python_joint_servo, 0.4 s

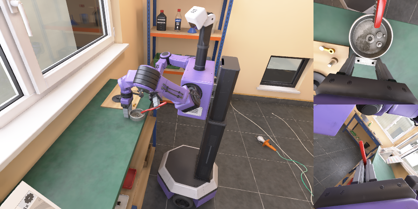R joints 87 29 75 123 5 -17 22, 258 157 905, -35 92 -16, 45 31 83, 8. L joints 143 38 33 119 -41 -69 77, 435 197 843, 0 0 -100, -11 99 0, 57. Torso joints 621. Base. Camera 19 1017 1528, 22 -79 -57, -96 -28 2
right.servo_j([1.520, 0.507, 1.304, 2.154, 0.082, -0.301, 0.386])
right.gripper.move(0.008)
left.servo_j([2.499, 0.661, 0.569, 2.083, -0.714, -1.203, 1.350])
left.gripper.move(0.057)
torso.move(0.621)
base.move(0.000, 0.000, 0.000)

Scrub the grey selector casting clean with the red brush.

right.servo_j([1.503, 0.497, 1.296, 2.094, 0.099, -0.367, 0.397])
right.gripper.move(0.000)
left.servo_j([2.493, 0.660, 0.570, 2.077, -0.708, -1.206, 1.345])
left.gripper.move(0.047)
